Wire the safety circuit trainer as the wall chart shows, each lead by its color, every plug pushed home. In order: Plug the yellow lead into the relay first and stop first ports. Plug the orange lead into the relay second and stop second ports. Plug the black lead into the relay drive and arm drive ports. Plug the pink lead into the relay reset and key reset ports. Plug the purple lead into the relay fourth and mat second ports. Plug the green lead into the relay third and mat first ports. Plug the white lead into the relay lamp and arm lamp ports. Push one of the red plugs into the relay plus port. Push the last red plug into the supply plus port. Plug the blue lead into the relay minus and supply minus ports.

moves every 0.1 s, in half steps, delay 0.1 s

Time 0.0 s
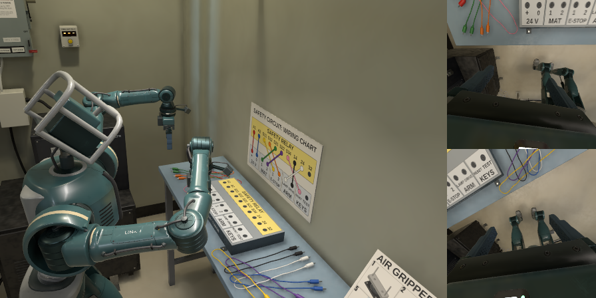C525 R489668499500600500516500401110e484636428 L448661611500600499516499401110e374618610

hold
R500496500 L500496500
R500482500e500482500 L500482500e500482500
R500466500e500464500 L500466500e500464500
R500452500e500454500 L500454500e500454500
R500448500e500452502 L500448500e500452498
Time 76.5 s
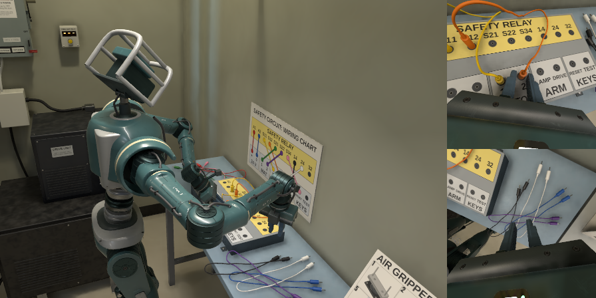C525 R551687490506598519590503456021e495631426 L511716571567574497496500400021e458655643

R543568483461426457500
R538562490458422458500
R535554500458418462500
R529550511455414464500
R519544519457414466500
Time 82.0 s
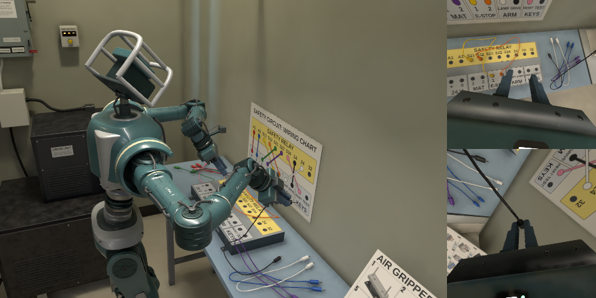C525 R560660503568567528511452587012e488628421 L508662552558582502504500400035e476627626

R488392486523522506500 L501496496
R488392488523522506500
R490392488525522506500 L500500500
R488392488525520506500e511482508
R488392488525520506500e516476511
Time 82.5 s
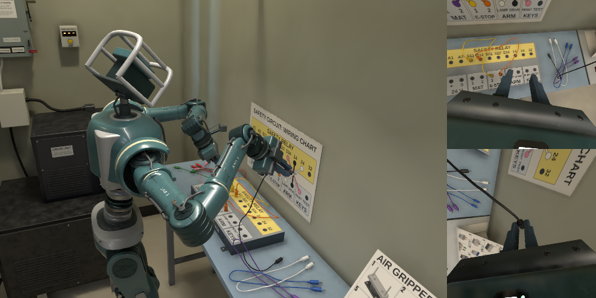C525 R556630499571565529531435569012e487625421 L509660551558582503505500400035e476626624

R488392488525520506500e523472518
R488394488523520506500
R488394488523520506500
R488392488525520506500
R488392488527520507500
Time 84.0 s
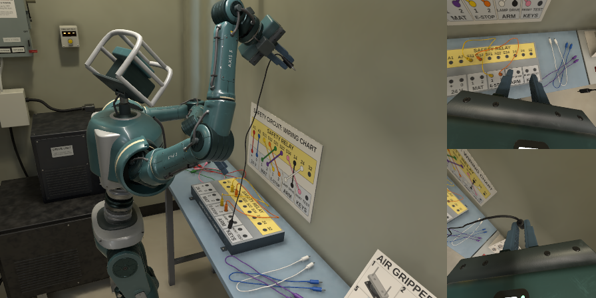C525 R546545490576557532563423490012e497585445 L508660551558582503505500400035e476626624

R498470498508506501500
R498486498504504501500
hold
hold
hold
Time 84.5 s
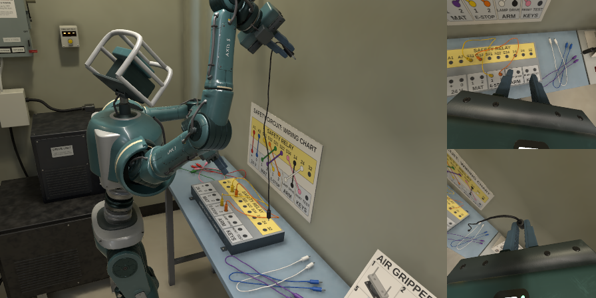C525 R545540489576556532563424483012e496580448 L509660551558582503505500400035e476626624

hold
hold
hold
hold
hold
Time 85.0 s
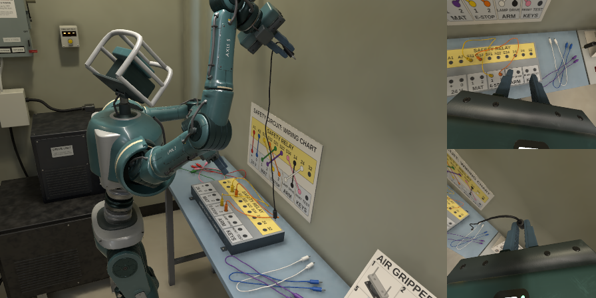C525 R545540489576556532563424483012e496580448 L509660551558582503505500400035e476626624

hold
hold
hold
R497500506504500501500
R494500513506500503500
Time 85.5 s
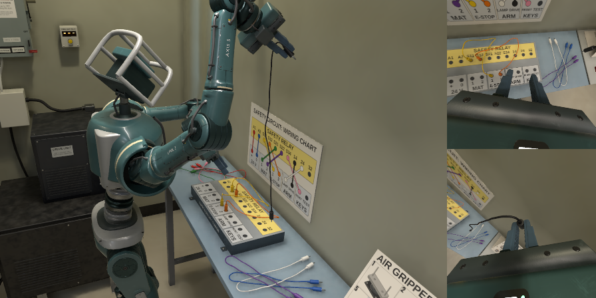C525 R545540489576556532563424483012e496580448 L509660551558582503505500400035e476626624

R492502521509500506500
R489504529511502508500
R485506538515502509500
R480506547518502511500
R476506555520504514500
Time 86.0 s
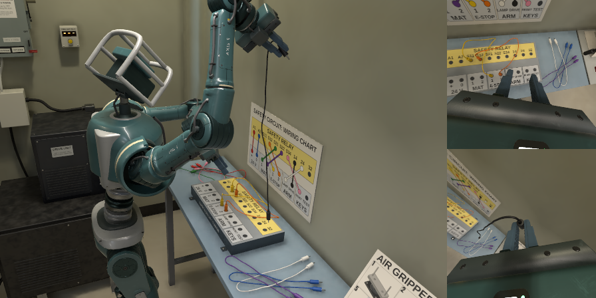C525 R542541497573557537567431474012e497580450 L509660551558582503505500400035e476626624

R475508565522504516500e503492517
R471508572527504519500
R467508575529504519500
R468510578529504521500
R468510578529504521500
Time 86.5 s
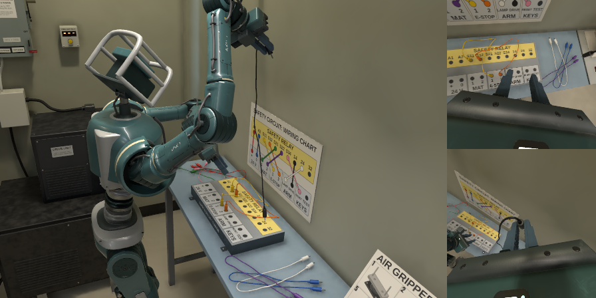C525 R535543515566558547575450457012e499578455 L509660551558582503505500400035e476626624

R468510580529504521500
R466508577529504521500e506494521
R469508574527504521500
R470506566523504520500
R476506557519504518500
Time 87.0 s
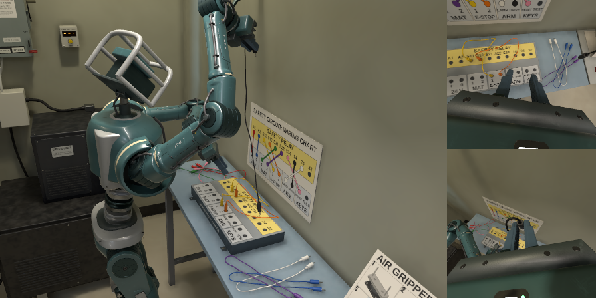C525 R526545536557557559580479444012e501577462 L509660551558582503505500400035e476626624

R479506551518502513500
R483506542516502511500
R486504532512502510500
R490502523509502508500
R493502515505500505500
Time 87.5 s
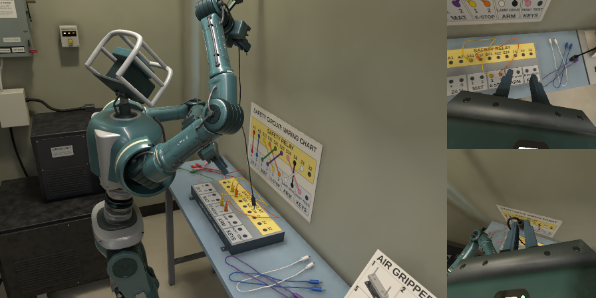C525 R521547547552554566580496440012e503577467 L509660551558582503505500400035e476626624

hold
R500500502
hold
hold
hold
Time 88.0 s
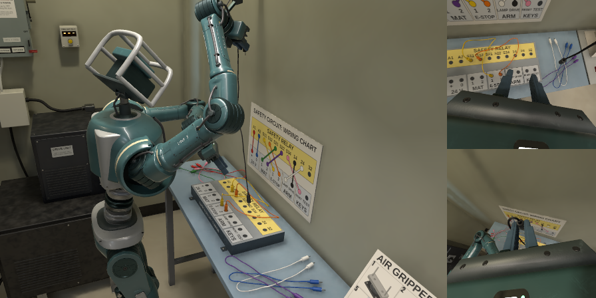C525 R521547549551554567580499440012e504577468 L509660551558582503505500400035e476626624

hold
hold
hold
hold
hold
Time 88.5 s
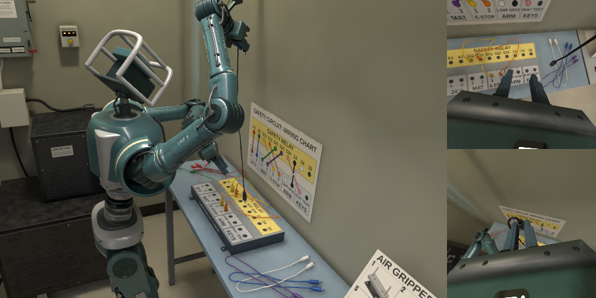C525 R521547549551554567580498440012e504577468 L509660551558582503505500400035e476626624

hold
hold
hold
hold
hold
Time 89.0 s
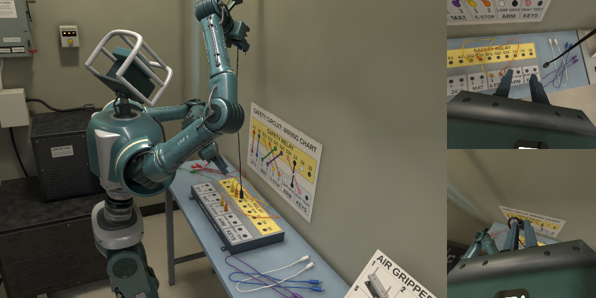C525 R521547549551554567580498440012e504577468 L509660551558582503505500400035e476626624

hold
hold
hold
hold
hold
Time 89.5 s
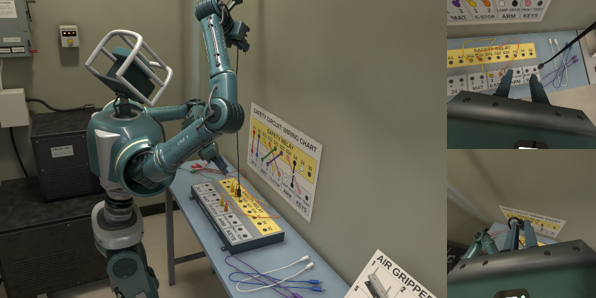C525 R521547549551554567580498440012e504577468 L509660551558582503505500400035e476626624

hold
hold
hold
hold
hold
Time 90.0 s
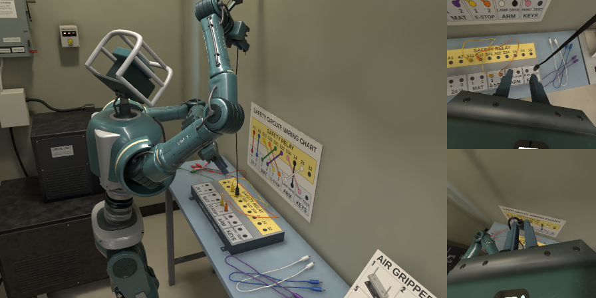C525 R521547549551554567580498440012e504577468 L509660551558582503505500400035e476626624

hold
hold
hold
hold
hold
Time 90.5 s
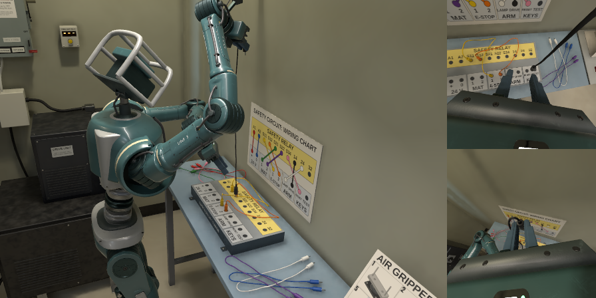C525 R521547549551554567580498440012e504577468 L509660551558582503505500400035e476626624

hold
hold
hold
hold
hold
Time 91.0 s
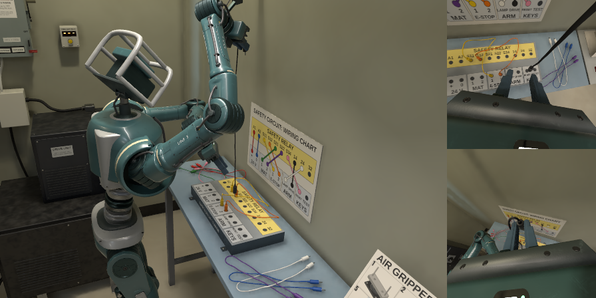C525 R521547549551554567580498440012e504577468 L509660551558582503505500400035e476626624

hold
hold
hold
L508512489
L516526480
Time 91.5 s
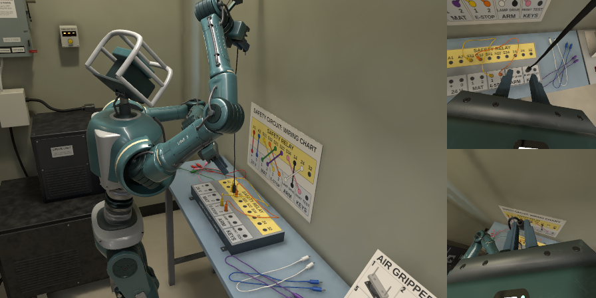C525 R521547549551554567580498440012e504577468 L509660551558582503505500400035e476626624

L525540474
L531546475500500502500
L535550488
L535548500
L528540505
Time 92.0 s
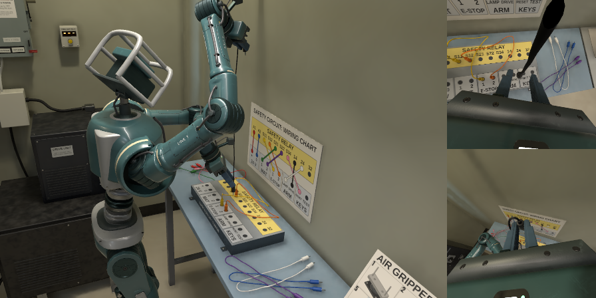C525 R521547549551554567580498440012e504577468 L516672546557582503505500400035e478631619

L520526503
L510514502
hold
hold
hold
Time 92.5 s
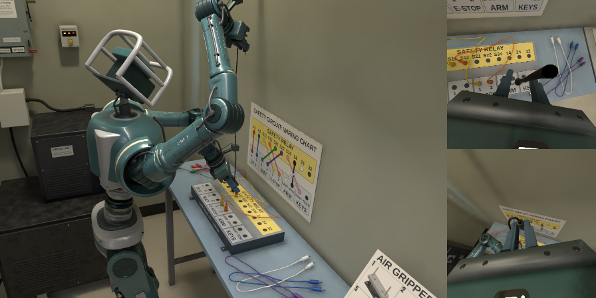C525 R521547549551554567580498440012e504577468 L520677546557582503505500400035e478635620

hold
hold
L491500507
L483500513500500500464e495492515
L486500510
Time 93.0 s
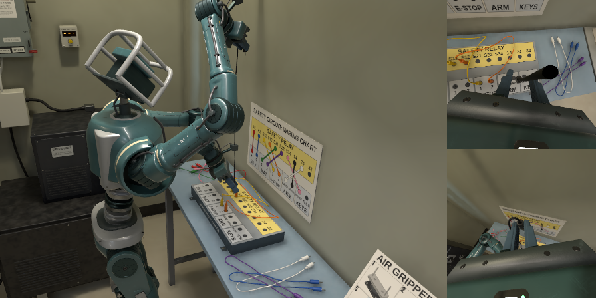C525 R521547549551554567580498440012e504577468 L519677547557582503505500400035e478635620

L495500503
hold
hold
hold
hold
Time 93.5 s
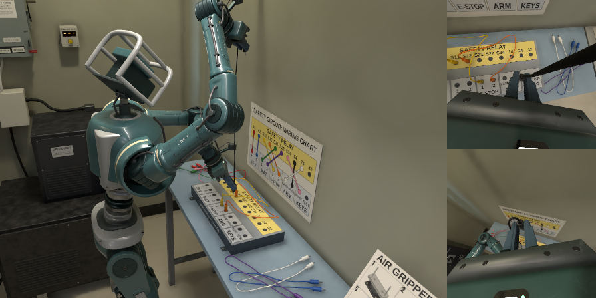C525 R521547549551554567580498440012e504577468 L517677548557582503505500400012e477634622

hold
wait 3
R509512497500500502500 L500510500
R521530496 L500524502
R538552492497496504500e519534473 L497542504
R553570489493494505500e524544468 L497556504
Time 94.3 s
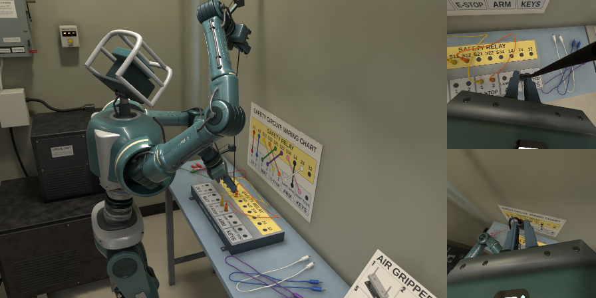C525 R523550548551554567580499440012e505579466 L517679548557582503505500400012e477635622

R559582486493494507500e526552468 L499562504
R561588486493494507500 L501562504
R561588486493494505500 L502560502
R563588487491494505500 L504558503
R563588487491494507500 L506552503
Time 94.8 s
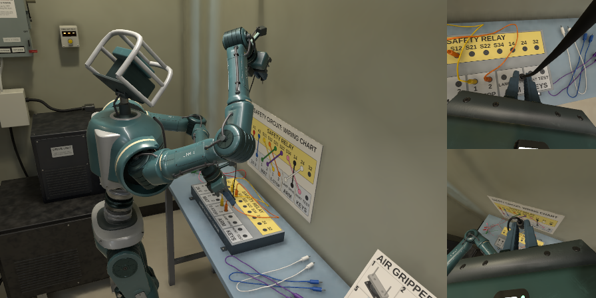C525 R538572545544561566583500445012e512593458 L517695549557582503505500400012e476644622

R561588486493496507500 L509544506
R561586486493496505500e506544479 L519530509e498506500
R564588485493494505500e503540480 L525518510
R564588485493494507500 L530508513
R563590487493494507500 L534506516
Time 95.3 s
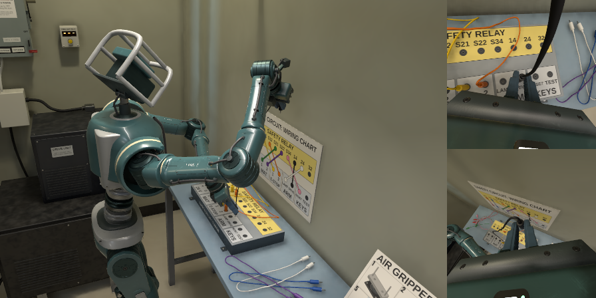C525 R555596541537568563586500449012e514606452 L521706550557582503505500400012e475648622

R561590488491494505500 L538506517
R555590487491494505500 L538510517
R544594489493496507500 L536510516
R534600492493496507500e503534494 L536510514500500498500
R521604496493494505500e499528492 L534506514
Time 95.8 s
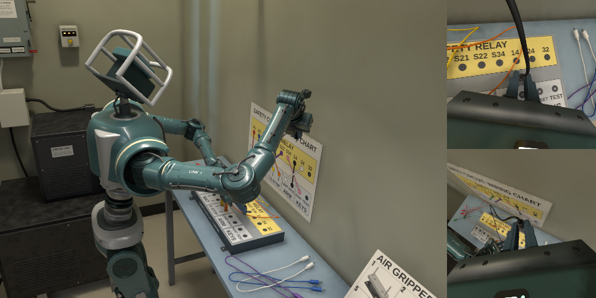C525 R570621538529575560589502454012e517617451 L531708555556582503505500400012e474648623

R513606496493494505500 L530504513
R511608498493494505500 L528500513e502492500
R511608498493494507500 L527498511
R511608498493494507500 L519500507
R511608498493494505500 L511500506
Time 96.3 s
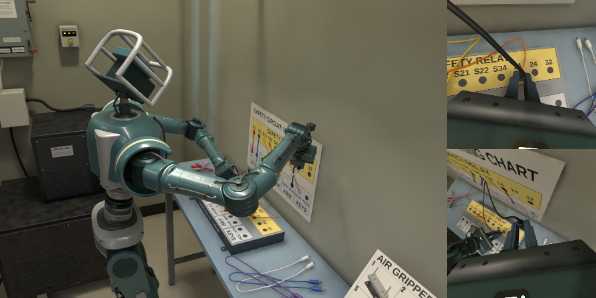C525 R574650537522580556591504459012e517626450 L539709558557582503505500400012e474647623

R509602497493496505500 L506500503
R509596497493496505500
R506572499493496503500
R504546499
R502522498498498502500
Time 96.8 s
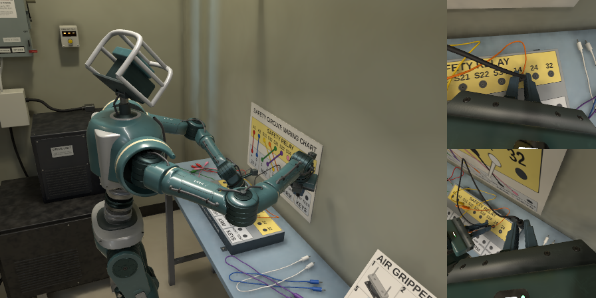C525 R577676536515584552593506463012e518635452 L541709559557582503505500400012e474648623

hold
hold
hold
hold
hold
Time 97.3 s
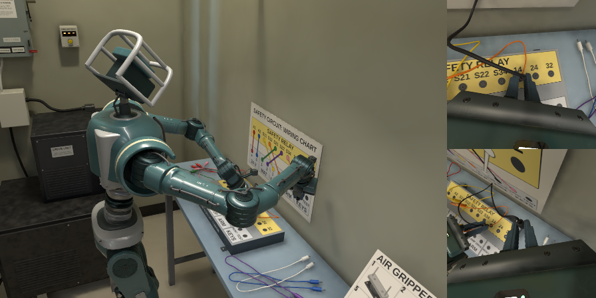C525 R577679536514585551593506464012e518636453 L541709559557582503505500400012e474648623

hold
hold
hold
hold
hold
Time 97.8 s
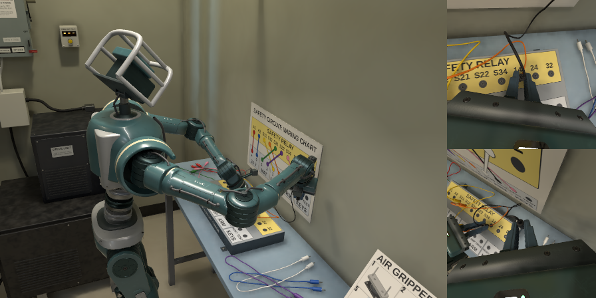C525 R577678536514585551593506464012e518635453 L541709559557582503505500400012e474648623

hold
hold
hold
L508502487
L514504476
R500500500 L512512480
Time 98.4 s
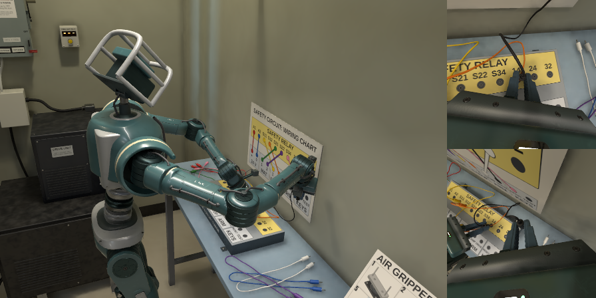C525 R577678536514585551593506464012e518635453 L542709557557582503505500400012e475648621

L503516492
L500512500
L500504502
L500500514
L500500526
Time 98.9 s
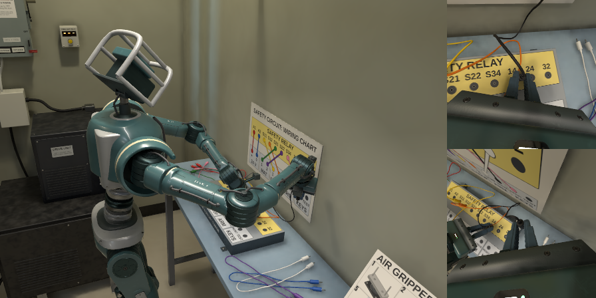C525 R577678536514585551593506464012e518635453 L543712556557582503505500400012e475650618

L502500533
L502500533
L500500533e494490523
Re500490498 L501500529
L501496520
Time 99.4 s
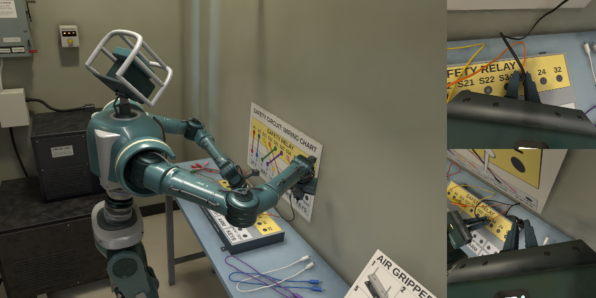C525 R577679536514585551593506464012e518636453 L543712564557582503505500400012e473649625

L501492506
L500482500
L498474498
L496480487
L492494474
